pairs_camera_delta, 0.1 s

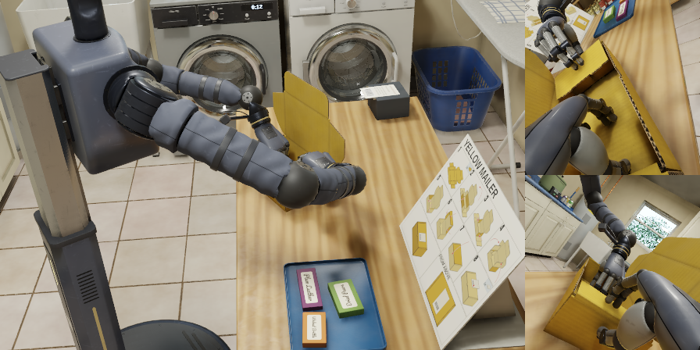R 112 12 1813, -22 43 88, -43 -85 31, 35, tips 16 19 124, 24 68 125, 6 69 125, -10 41 63, -21 39 58. L 26 -11 1969, 7 84 54, -57 -41 71, 59, tips 16 -9 124, 24 -83 125, 7 -84 125, -10 -40 65, -21 -39 59. Base. Camera 1084, -7 -84 -55

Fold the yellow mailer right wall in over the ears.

R: position x=+2 y=+5 z=+6 rotation rx=-4.7 ry=+1.5 rz=-1.8 grip=-1 thumb thumb_x=+0 thumb_y=+1 thumb_z=+0 index index_x=+0 index_y=+0 index_z=+0 middle middle_x=+0 middle_y=+0 middle_z=+0 ring ring_x=+0 ring_y=+0 ring_z=+0 little little_x=+0 little_y=+0 little_z=+0 | L: position x=-3 y=+12 z=+11 rotation rx=-0.6 ry=-0.1 rz=+0.2 grip=-1 thumb thumb_x=+0 thumb_y=-2 thumb_z=+1 index index_x=-1 index_y=+0 index_z=+0 middle middle_x=+0 middle_y=+0 middle_z=+1 ring ring_x=+0 ring_y=+0 ring_z=-1 little little_x=+0 little_y=+0 little_z=+0 | base forward=+0 left=+0 turn_left=+0.0
